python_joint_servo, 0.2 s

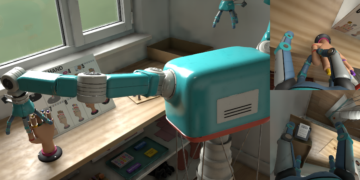R joints 130 78 -93 92 -57 105 131, 437 -324 328, 0 0 -100, 0 100 0, 126, tips 0 -73 123, 72 0 123, 0 72 123, -72 0 123. L joints 88 139 -98 75 -68 87 -50, 122 774 165, 7 0 -100, 100 -5 7, 13, tips 0 13 122, 75 0 122, 0 -13 122, -83 0 119. Torso joints 299. Base. Camera -936 692 797, 84 -28 -46, -35 -93 -7
right.servo_j([2.261, 1.362, -1.628, 1.603, -0.999, 1.830, 2.294])
right.gripper.move(0.126)
right.move_thumb(0.000, -0.073, 0.123)
right.move_index(0.072, 0.000, 0.123)
right.move_middle(0.000, 0.072, 0.123)
right.move_ring(-0.072, 0.000, 0.123)
left.servo_j([1.534, 2.427, -1.705, 1.313, -1.179, 1.521, -0.880])
left.gripper.move(0.013)
left.move_thumb(0.000, 0.013, 0.122)
left.move_index(0.075, 0.000, 0.122)
left.move_middle(0.000, -0.013, 0.122)
left.move_ring(-0.083, 0.000, 0.119)
torso.move(0.299)
base.move(0.000, 0.000, 0.000)

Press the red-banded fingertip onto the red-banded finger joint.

right.servo_j([2.261, 1.361, -1.628, 1.602, -0.999, 1.830, 2.294])
left.servo_j([1.535, 2.425, -1.711, 1.313, -1.178, 1.516, -0.881])
left.gripper.move(0.001)
left.move_thumb(0.000, -0.003, 0.111)
left.move_index(0.075, 0.000, 0.121)
left.move_middle(0.000, 0.011, 0.106)
left.move_ring(-0.085, 0.000, 0.118)
